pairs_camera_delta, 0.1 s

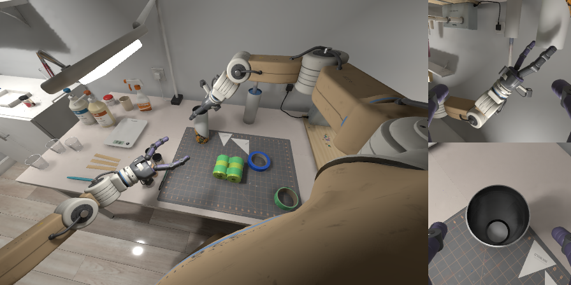R -49 -141 717, -38 19 91, 76 -49 42, 116, tips 0 -66 146, 0 67 146. L -138 22 547, 73 -50 46, -68 -49 55, 115, tips 0 66 146, 0 -66 147. Camera 1431, 0 -64 -76

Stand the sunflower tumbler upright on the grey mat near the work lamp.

R: position x=+16 y=-7 z=-37 rotation rx=-0.2 ry=+0.1 rz=-0.1 grip=-1 thumb thumb_x=+0 thumb_y=-1 thumb_z=+0 index index_x=+0 index_y=-1 index_z=+1 | L: grip=-1 thumb thumb_x=+0 thumb_y=+0 thumb_z=+0 index index_x=+0 index_y=+0 index_z=+0
